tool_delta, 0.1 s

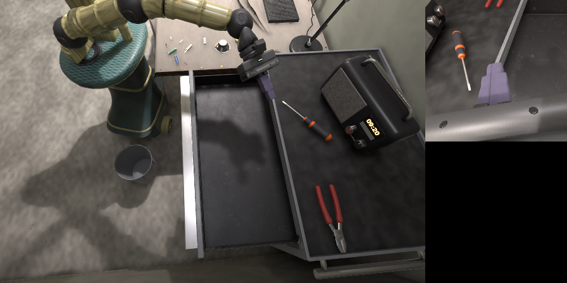R 185 520 350, 45 45 -77, -86 0 -51, 0. Camera 1553, 2 93 36, 100 -2 0

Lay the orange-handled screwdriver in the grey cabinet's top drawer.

R499501500499500500500
